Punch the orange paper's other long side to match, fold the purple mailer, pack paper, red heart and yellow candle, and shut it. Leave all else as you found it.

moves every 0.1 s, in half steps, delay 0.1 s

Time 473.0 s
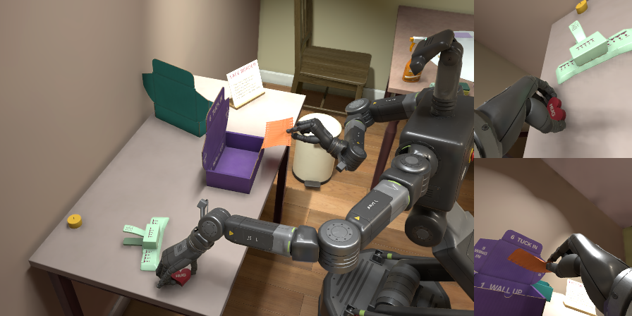C540 R550726551407524526482405524000t516541625i518553626m506545563r490543556l478542551e625744608 L465762437500600500598500519051t515492624i521425626m504426625r488433621l472401605e563704415

R437496498497508492500 L505450504500502500500t501486500i499506499l500505503
R405496496497512488500e455482449 L510426511500504500500t501486499i499510498m500506499r500501500l501513505
R385498496494512484500e447474438 L520422529502512501500l500497499
R378500497492514483500e446472430 L532432554504522500500l500506502
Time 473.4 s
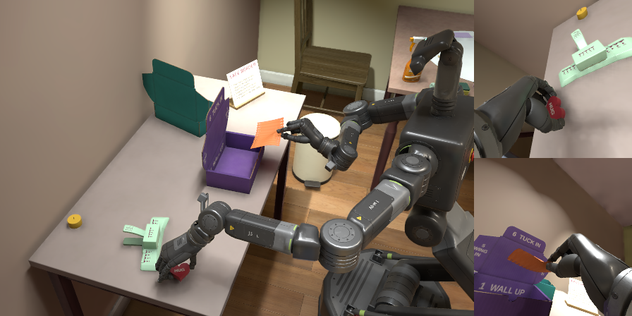C540 R537726551410530531478406527000t516541625i518553626m506545563r490543556l478542551e618742600 L465753438500600500598500517049t515490624i521425626m504426625r488432621l472408608e564703413

R387518502491510476500e451464438 L544452573505530498500l500504501
R404542509488506468500e462464454 L551462582506534496500i500509499l500501501
R425562516485502465500e470462473 L552468583508534497500l500499500
R436574519482502461500e478470477 L551470587508536497500
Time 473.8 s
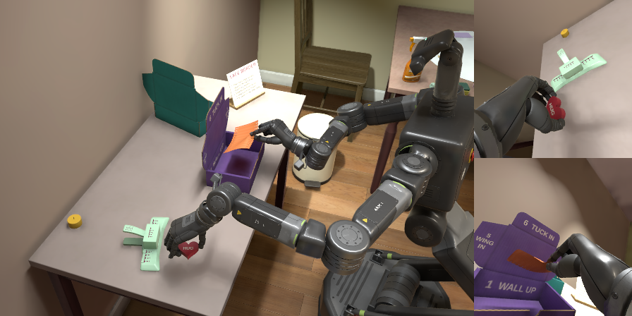C540 R516732552418547534465413534000t516541625i518553626m506545563r490543556l478542551e611736591 L473744452502600504600498498049t515490624i521425625m504427625r488433621l473411609e566702411

R453574516482500461500e483480479 L550472584507536499500
R469570510483500459500e486478483 L550472584507536499500
R487558505483500459500e487476490 L552472583508534497500
R497540503483500459500e485464495 L551472582508534497500
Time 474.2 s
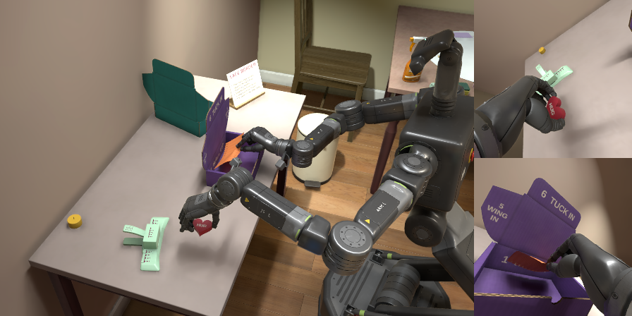C540 R508747554433569528445429543000t515541625i518553626m506545563r490543556l478542551e608731588 L482740468504600507597498475049t515490624i521425626m504427625r488433621l472410609e566701411

R504530502482500461500e486464498 L551472582508534497500
R506524501482500461500e486456498 L550472584508534497500
R509522500483500459500e485460493 L549472581508534497500
R507520499483500459500e485456489 L548474579507532499500
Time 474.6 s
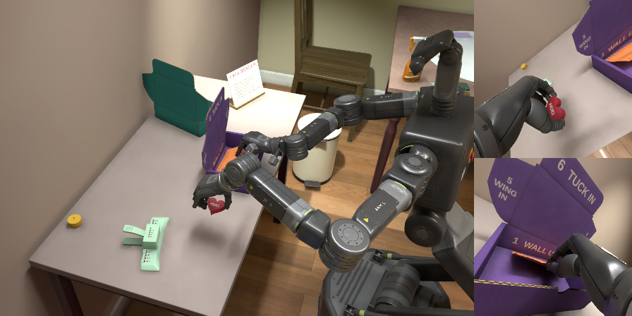C540 R509755554457588519428454551000t515541625i518553626m506545563r490543556l478542551e606724588 L492734486508599511587498452049t515490624i521425626m504427625r488433621l472410609e564701413

R507518499484500462500e487464485 L538478566507526499500
R504514500485500469500e490474482 L529482548504520500500
R505510502490500478500 L517490525503512499500
L510494511
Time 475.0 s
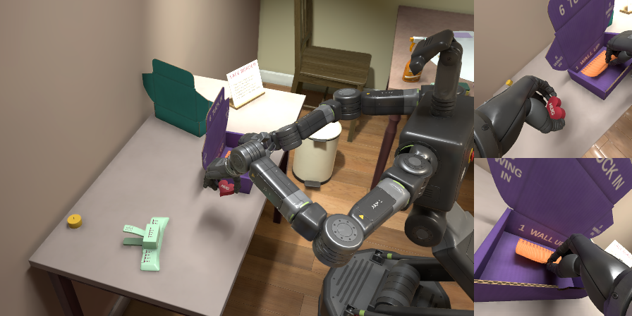C540 R510758553475596511420473554000t515542625i518553626m506545563r490543556l478542551e604719586 L497731495510599513580500440049t515490624i521425626m504427625r488433621l472410609e561700416

hold
hold
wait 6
Rt501508497i500491497m500499503r500498502l500500501
Rt501497499i498502499m500499506r500499505l500499503
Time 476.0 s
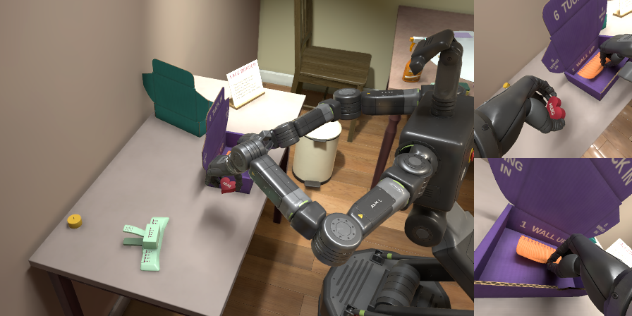C540 R510759554478597510419476554000t515541625i518553626m506545563r490543556l478542551e604719586 L498731496511599513579500439049t515490624i521425626m504427625r488433621l472410609e561700416

Rt500490499i497509499m500499510r500497510l501498505
Rt501490500i498511499m500501507l500499504
Rt501490500i498510499m500500505r500499505
Rt500496500i499504500r500500502l500500502
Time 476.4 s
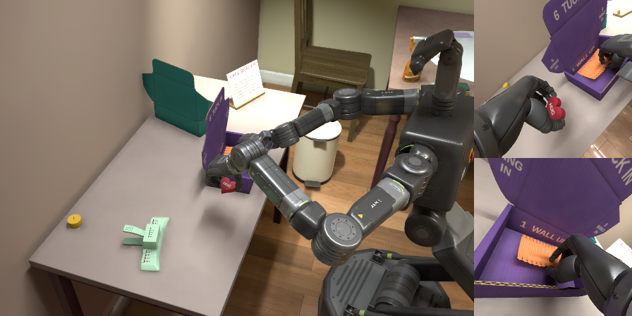C540 R510759554478597510419476554007t515531624i515562625m506545572r490540565l478540556e604719586 L498731496511599513579499439049t515490624i521425626m504427625r488433621l472410609e561700416

Rt500499500
Rt500503500i500501501m500499501l501499503
Rt501508499i501496499m500499500r500500499l501499501
Rt500501500i500499500m500500501r500501500l501499502
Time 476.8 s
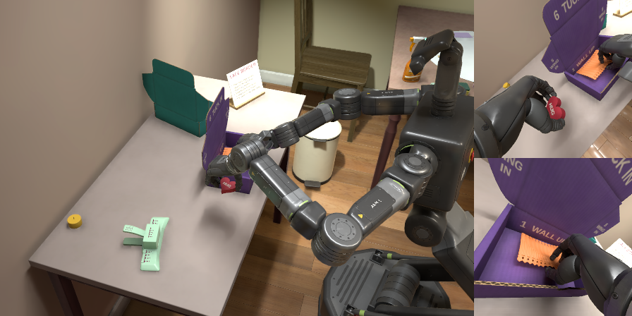C540 R510759554478597510419476554006t515533624i515563625m507543574r490540566l479539559e604719586 L498731496511599513579500439049t515490624i521425626m504427625r488433621l472410609e561700416

Rt500503499i500496499r500500499
R504496502499500497500t501505498i501494498m500500497r500500497l500501498
R506494501494500489500t501506498l501500497e494482493
R507490499491500481500t500503499i500497499r500500497e492466490
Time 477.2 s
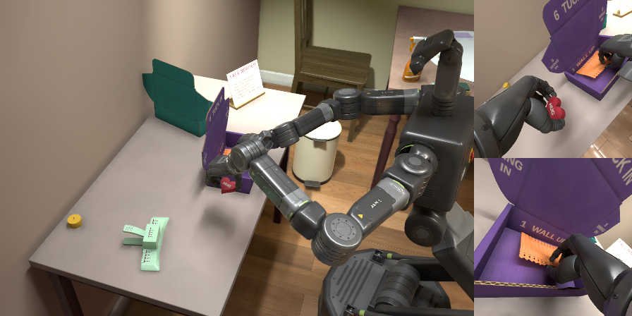C540 R511759554480598509419479554000t516538622i517557623m507544572r490540564l479539557e604718586 L498731496511599513579499439049t515490624i521425626m504427625r488433621l472410609e561700416

R509476500488500477500i500501501m500500497r500500497l500500498e488450488
R509458500492500479500m500500497l500500498e488444483
R509420500496500489500t500499501m500500497r500500497e493434492
R514398504498498499500m500500497r500501498l500501498e499424513
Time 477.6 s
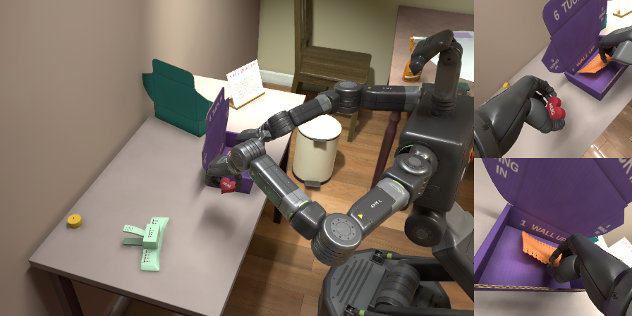C540 R512752553493600504417492555000t516538623i517557624m507544568r490540561l479539555e602708584 L498731496511599513579500439049t515490624i521425626m504427625r488433621l472410609e561700416

R536404532498496504500t500498501i499501500m500500499r500501499l500501499e517436560
R560434562497492503500m500500501r500501501l500501501e532468598
R580460585495488502500t500494501i499505501m499500507r500499507l500499506e554500628
R589478593494486499500 L504496506
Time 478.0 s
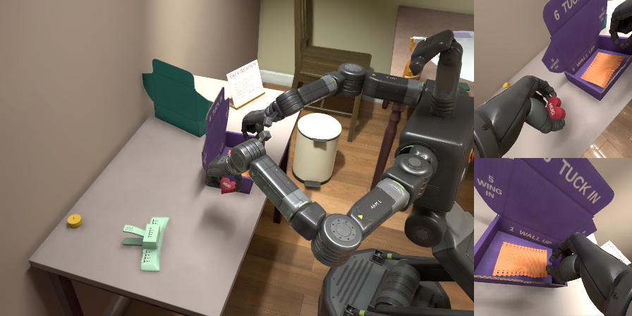C540 R521737562491600502415491551000t515536624i516559624m507543569r490541562l479540556e608699601 L498731496511599513579500439049t515490624i521425626m504427625r488433621l472410609e561701416

R592488597494486499500 L506496520499502502500
R590490596492486499500m500500502 L512498541498504504500
R592490597492484499500e594512607 L520498573496508505500
R593490595493484497500e601508596 L525498599493510506500
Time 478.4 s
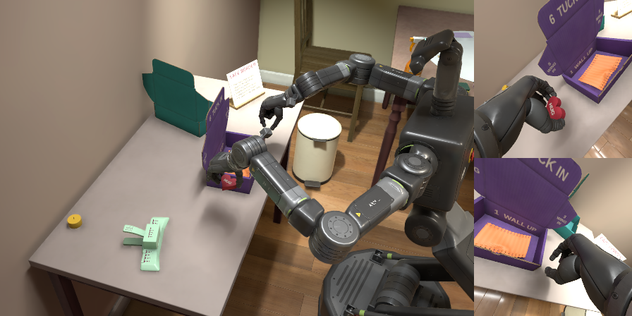C540 R538735580491600496410493543007t515531624i516562625m506543574r490540566l478539560e624703624 L499731503510599512578500437049t515490624i521425626m504427625r488433621l472410609e558700419

R591490594495486498500e606508585 L529496614493512506500
R591490594493486497500e611510575 L530496617493512506500
R591490594493486497500e617510566 L530496617495512506500
R591488594492484499500e621508557 L530496617494512508500
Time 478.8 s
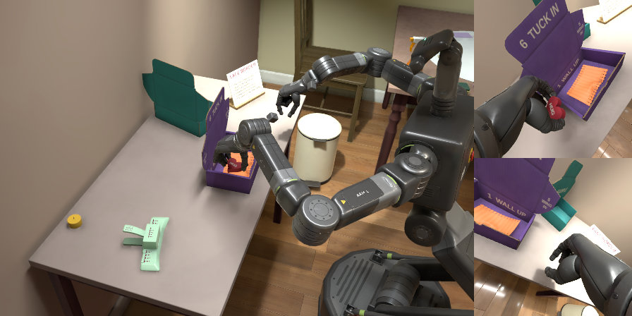C540 R555734598493599491406496535007t515531624i516562625m506543574r490540566l478539560e645704639 L504731524507600507573500431049t515490624i521425626m504427625r488433621l472410609e549699433

R591490594494486499500 L530498617494512508500e459484596
R590488596494486499500 L530498617494512508500i499509498m501506498
R590488596495486498500 L529498616495510506500
R586490587493486497500 L528498607495510506500
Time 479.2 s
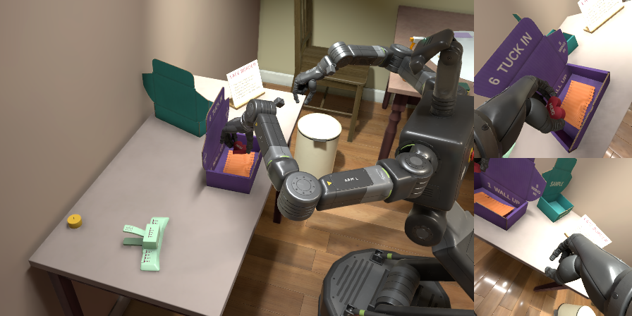C540 R571732616494599487403498526007t515531624i516562625m506543574r490540566l478539560e668705647 L509731547502600502567500426049t515490624i521426625m504427625r488433621l472410609e541697451

R569492571495488498500 L523498585496508505500
R548492548496492498500 L516498558497506503500
R526494525 L507498527499504502500
hold
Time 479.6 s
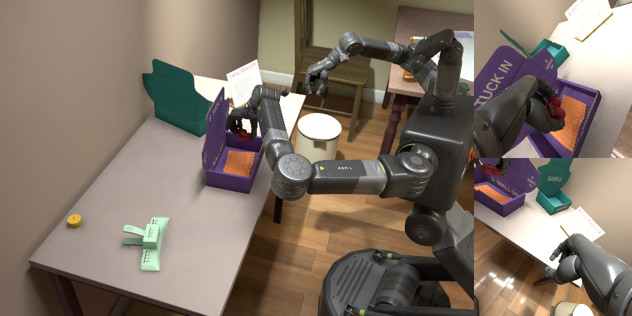C540 R582731627496599484402500520007t515531624i516562625m506543574r490540566l478539560e681706648 L512731560500600499564499423049t515490624i521426625m504427625r488433621l472410609e539696464

R501498498500500500500
hold
hold
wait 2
R500498496 L500498496
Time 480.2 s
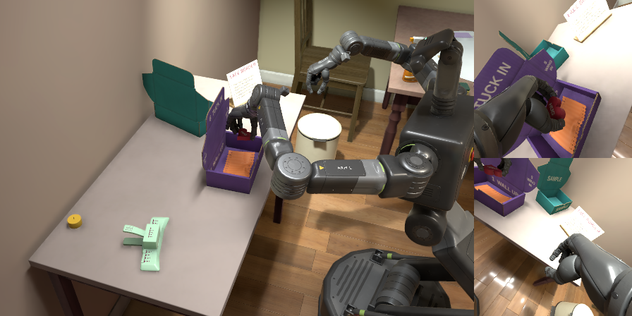C540 R582731627496599483402500520007t515531624i516562625m506543574r490540566l478539560e681706648 L512731560500600500563500423049t515490624i521426625m504427625r488433621l472410609e539696464

hold
hold
hold
L498512499
R501498498 L493530501
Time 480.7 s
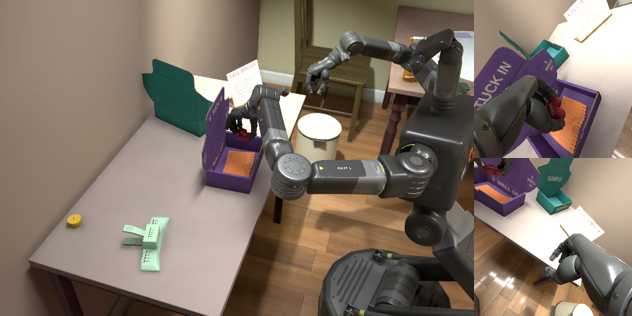C540 R582731626496599483402500520007t515531624i516562625m506543574r490540566l478539560e681706648 L512731559500600500563500423049t515491624i521426625m504427625r488433621l472410609e539696463

L488558503500498500500e498520504
L483580503e498528504
L486592502
L488592501
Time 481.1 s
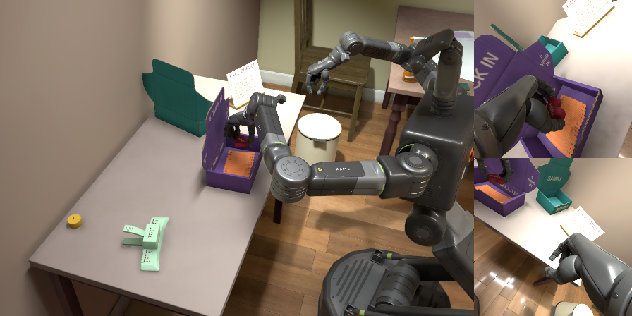C540 R582731626496599483402500520007t515531624i516562625m506543574r490540566l478539560e681706648 L509743560500600499564499423049t515491624i521426625m504427625r488433621l472410609e539701464

L496578500
L498564499
L501550498
L501536498
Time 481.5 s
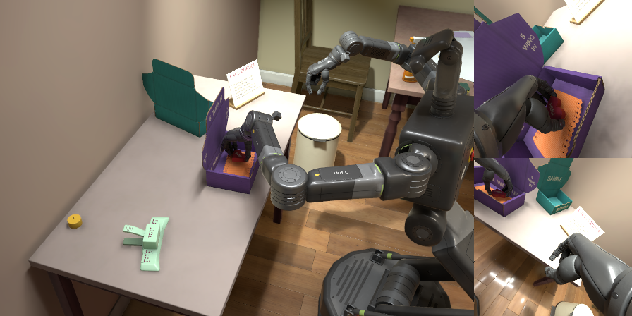C540 R582731626496599483402500520007t515531624i516562625m506543574r490540566l478539560e681706648 L508758560500600499564499423049t515491624i521426625m504427625r488433621l472410609e539708464

L503518499
Li500509499m500505500r500501500
hold
hold
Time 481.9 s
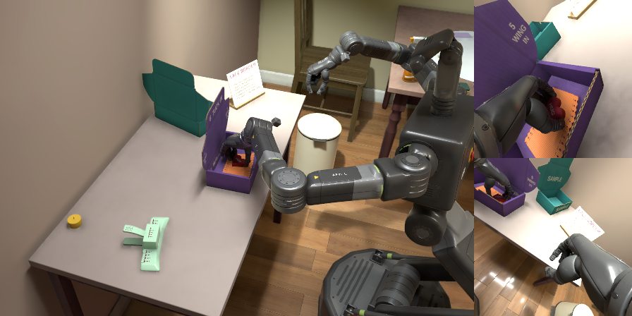C540 R582731626496599483402500520007t515531624i516562625m506543574r490540566l478539560e681706648 L508762561500600500564500423049t515490624i521426626m504427625r488433621l472410609e539709464

hold
Lt500487499i499508499m500504499r500499501
Lt500494500i499499500m500495500r500489501l500499500
Lt500503500i499488500m500486500r500483501l500498499
Lt500506500i500485499m500485499r500478500
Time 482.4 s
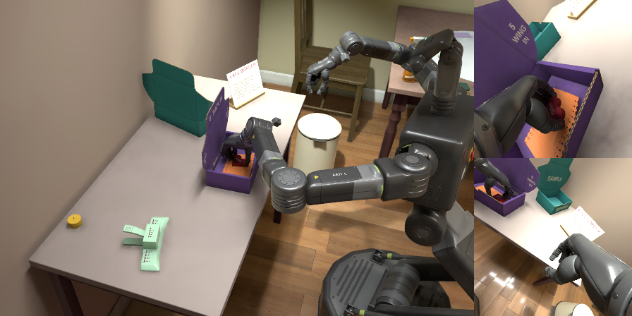C540 R582731626496599483402500520007t515531624i516562625m506543574r490540566l478539560e681706648 L508762560500600500564500423053t515490624i521422626m504422626r488425622l472409609e539709464

L501500498t500508500i500486499m500487499r500485499
Lt500507500i500493499
Li500499500m500498500l500501501
hold
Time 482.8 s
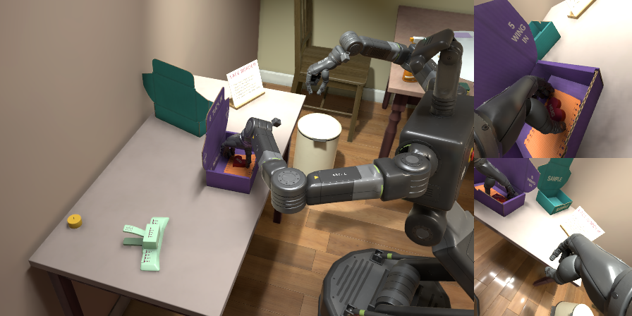C540 R582731626496599483402500520007t515531624i516562625m506543574r490540566l478539560e681706648 L508762560500600500564500423073t515498624i521409625m504410625r488410621l472408608e539709464

Ll500501500
Ll500499500
hold
Lt500499500l501500500
L501488498l501500500
L503470497
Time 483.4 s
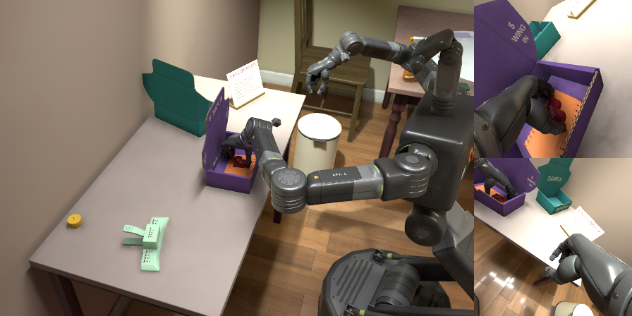C540 R582731626496599483402500520007t515531624i516562625m506543574r490540566l478539560e681706648 L508762560500600499564499423073t515498624i521410625m504410625r488410621l473409608e539709464

L503440497t500499500l500499500e498470499
L505408498t500499500e498456499
L505394489500496500500e500450496
L502398472500490500500t500499500
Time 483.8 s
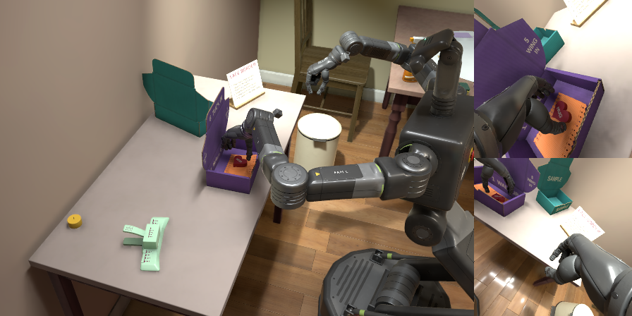C540 R582731626496599483402500520007t515531624i516562625m506543574r490540566l478539560e681706648 L509748560500600500565500424072t515497624i521410625m504410625r488410621l473408608e539702463

L496426446500480500500
L485460421500468500500
L480486403500462500500
L476494397500458500500
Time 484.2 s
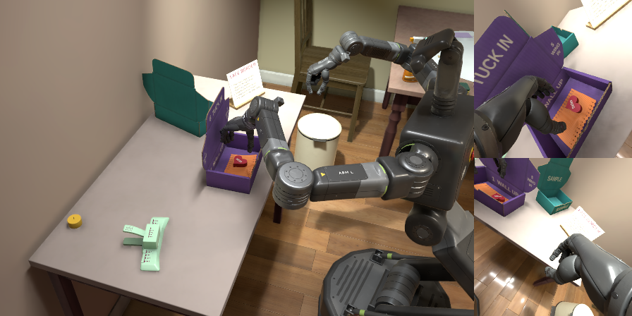C540 R582731626496599483402500520007t515531624i516562625m506543574r490540566l478539560e681706648 L507738547500600500577500437071t515497624i521410625m504410625r488410621l473408608e541699454

L478496398500460500500
L480496399498460499500e521492439
L480496399498460499500
L479494401500458500500
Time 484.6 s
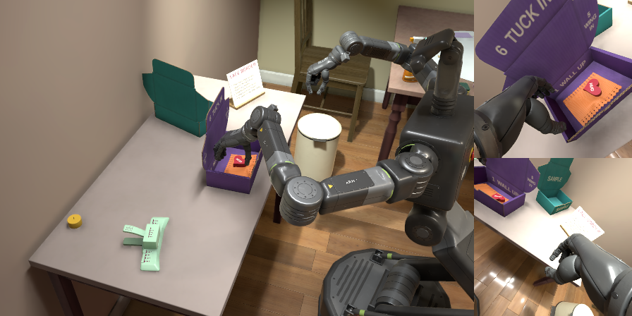C540 R582731626496599483402500520007t515531624i516562625m506543574r490540566l478539560e681706648 L503737528500600500591500459071t515497624i521410625m504410625r488410621l473408608e545698441

L478496398500458500500
L480496399500460500500
L480496399498460499500
L480496399498460499500
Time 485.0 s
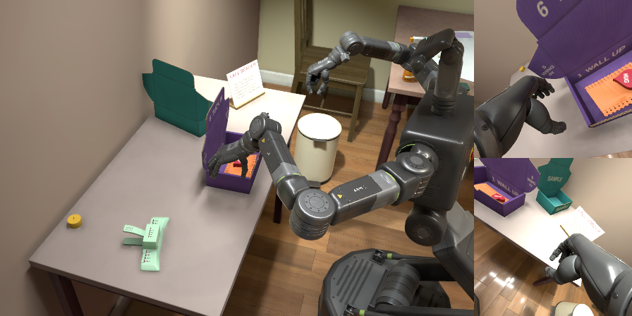C540 R581731626496599483402500520007t515531624i516562625m506543574r490540566l478539560e681706648 L498737508500600500599500485071t515497624i521410625m504410625r488410621l473408608e550699430

L479496401498458499500
L479496401499458502500
L479494401499458502500
L480494399499460502500
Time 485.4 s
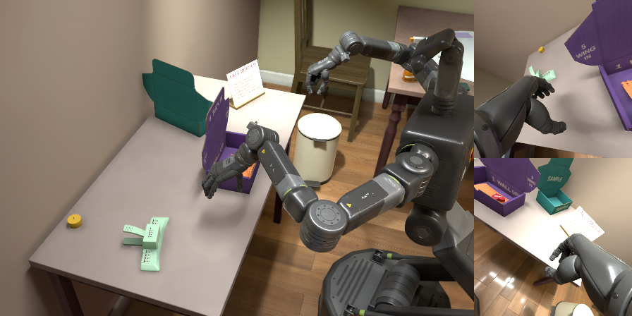C540 R581731626496599483402500520007t515531624i516562625m506543574r490540566l478539560e681706648 L494737489500600500599500513071t515497624i521410625m504410625r488410621l473408608e556700423

L480494399500460500500
L480496399500460500500
L480496399498458499500
L479494401498458499500
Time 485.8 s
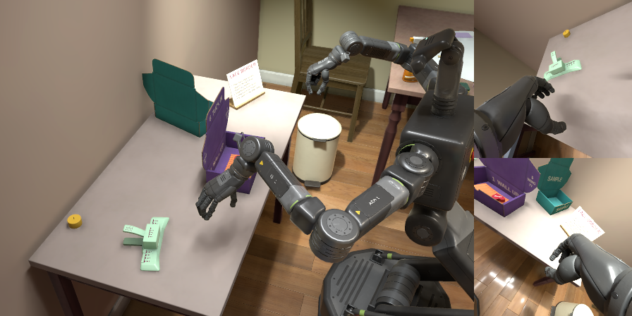C540 R581731626496599484402500520007t515531624i516562625m506543574r490540566l478539560e681706648 L490736470500600500592500539071t515497624i521410625m504410625r488410621l473408608e561700417

L478494402500460500500
L479494401499460502500
L481496401499460502500
L481494401499458502500
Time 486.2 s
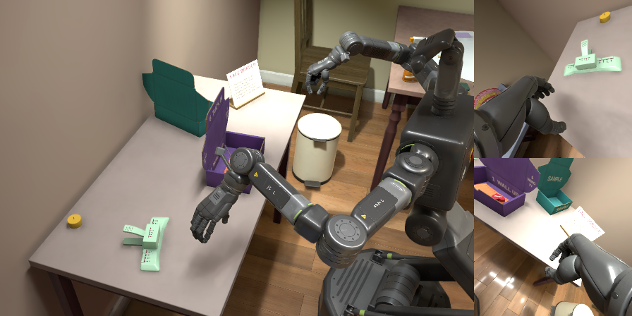C540 R581731626496599484402500520007t515531624i516562625m506543574r490540566l478539560e681706648 L486736451500600500579500562071t515497624i521410625m504410625r488410621l473408608e564701413

L484494414500464500500
L489494433498472499500
L494496460498484499500
hold
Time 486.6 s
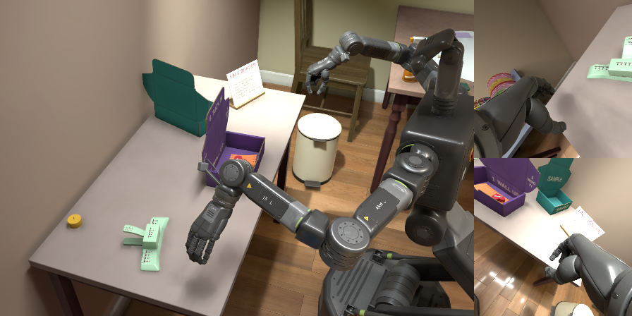C540 R581731626496599484402500520007t515531624i516562625m506543574r490540566l478539560e681706648 L483735437501600500565500576071t515497624i521410625m504410625r488410621l473408608e564701413

L502498496
hold
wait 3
L503496503
hold
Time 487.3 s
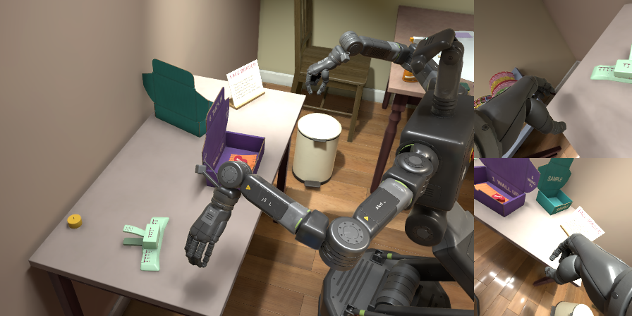C540 R581731626496599484402500520007t515531624i516562625m506543574r490540566l478539560e681706648 L483736437501600500565500576071t515497624i521410625m504410625r488410621l473408608e565701413

hold
hold
hold
B503506494
B510515484
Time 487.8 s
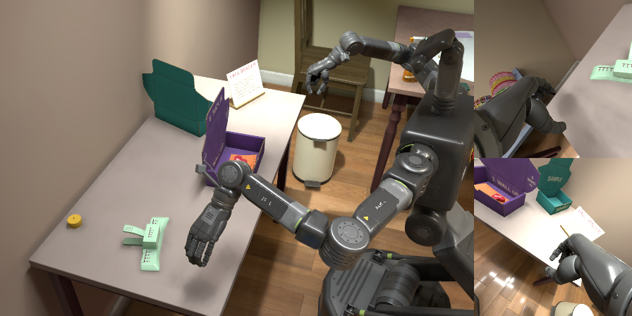C540 R582731626496599483402500520007t515531624i516562625m506543574r490540566l478539560e681706647 L483735438500600499565500576071t515497624i521410625m504410625r488410621l473408608e564701413

B518527472
B525537462
B531545453
B535551446
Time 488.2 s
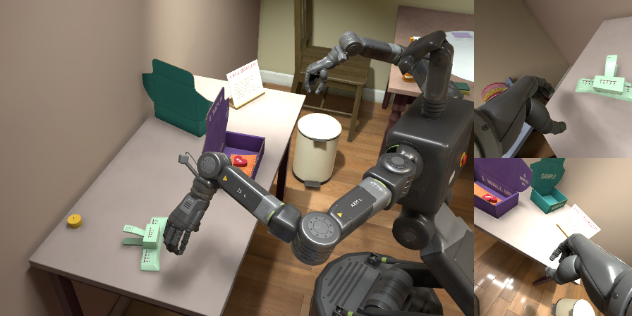C540 R578731627494599484405500530007t515531624i516562625m506543574r490540566l478539560e679706639 L461735450500600500572500569071t515497624i521410625m504410625r488410621l473408608e539701417

B537554443
B538554442
B537553443
B534549447
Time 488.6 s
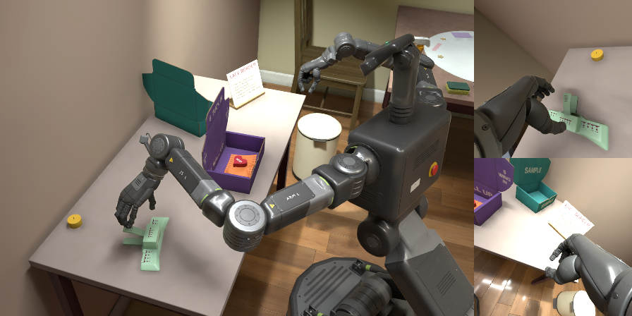C540 R572731630492599485411500545007t515531624i516562625m506543574r490540566l478539560e674706625 L427736474501600500583500556071t515497624i521410625m504410625r488410621l473408608e500701430

B531544453
B525536462
B517526473
B509515484
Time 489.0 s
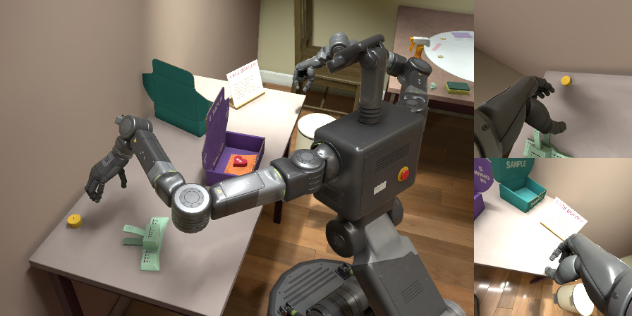C540 R569731633491599486417500555007t515531624i516562625m506543574r490540566l478539560e670706616 L407736495501600499589500546071t515497624i521410625m504410625r488410621l473408608e473701442

hold
hold
hold
hold
